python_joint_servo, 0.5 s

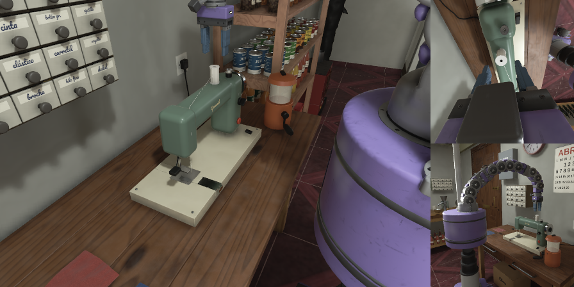R joints -9 17 12 15 -16 23 64, 637 -67 355, -1 1 -100, -93 -36 0, 54. Torso joints 228. Camera -16 503 596, 63 -54 -56, -66 -75 -1
arm.servo_j([-0.155, 0.299, 0.216, 0.258, -0.278, 0.394, 1.116])
arm.gripper.move(0.054)
torso.move(0.228)

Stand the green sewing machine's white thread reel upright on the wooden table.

arm.servo_j([-0.154, 0.301, 0.216, 0.261, -0.281, 0.386, 1.127])
